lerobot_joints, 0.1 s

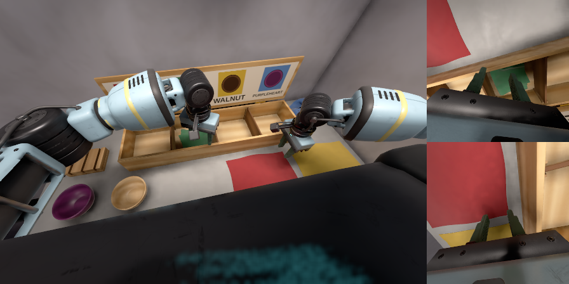R joints 103 72 -102 122 -102 76 -38, 378 -347 70, -1 -1 -100, 100 0 -1, 40. L joints 98 7 -84 89 79 -95 51, 449 -34 132, 0 0 -100, 49 87 0, 50. Torso joints 463. Base. Head -12 55. Camera 147 -14 549, 56 -11 -82, -20 -98 0
{"right_j1.pos": 103.0, "right_j2.pos": 72.0, "right_j3.pos": -102.5, "right_j4.pos": 121.8, "right_j5.pos": -101.6, "right_j6.pos": 76.0, "right_j7.pos": -38.3, "right_grip.pos": 36, "left_j1.pos": 98.4, "left_j2.pos": 7.2, "left_j3.pos": -83.9, "left_j4.pos": 88.9, "left_j5.pos": 79.4, "left_j6.pos": -94.5, "left_j7.pos": 51.5, "left_grip.pos": 46, "t1.pos": 463.3, "forward.pos": 0.0, "left.pos": 0.0, "turn_left.pos": 0.0, "pan.pos": -11.5, "tilt.pos": 55.4}

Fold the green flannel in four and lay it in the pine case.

{"right_j1.pos": 102.8, "right_j2.pos": 72.2, "right_j3.pos": -102.5, "right_j4.pos": 122.0, "right_j5.pos": -101.8, "right_j6.pos": 75.9, "right_j7.pos": -38.3, "right_grip.pos": 36, "left_j1.pos": 97.9, "left_j2.pos": 5.1, "left_j3.pos": -85.0, "left_j4.pos": 89.0, "left_j5.pos": 78.7, "left_j6.pos": -93.9, "left_j7.pos": 45.2, "left_grip.pos": 43, "t1.pos": 463.3, "forward.pos": 0.0, "left.pos": 0.0, "turn_left.pos": 0.0, "pan.pos": -11.5, "tilt.pos": 55.4}
